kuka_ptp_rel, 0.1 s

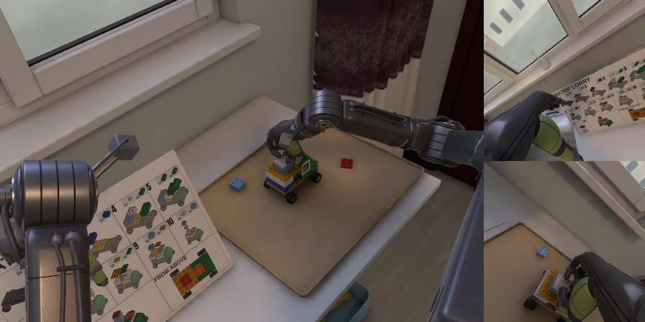R joints 32 44 -24 113 30 -92 43, 505 -293 108, 0 0 -100, 97 -22 0, 8, tips 18 31 107, 18 62 107, 6 45 63, -10 43 56, -22 42 51. L joints 95 48 -59 97 70 -98 42, 532 249 365, 0 0 -100, -100 0 0, 96, tips 15 12 123, 21 -106 124, 4 -106 125, -13 -107 122, -28 -104 102. Torso joints 370. Base. Camera 116 385 835, 45 -59 -67, -84 -53 -9

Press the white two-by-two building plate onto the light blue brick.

R: PTP_REL {A1 0.11, A2 0.01, A3 0.03, A4 0.10, A5 0.07, A6 -0.19, A7 0.02}
R: GRIP(0.0)
R: SET_thumb({thumb_x -0.4, thumb_y -3.7, thumb_z 2.2})
R: SET_index({index_x -1.0, index_y 4.9, index_z 2.0})
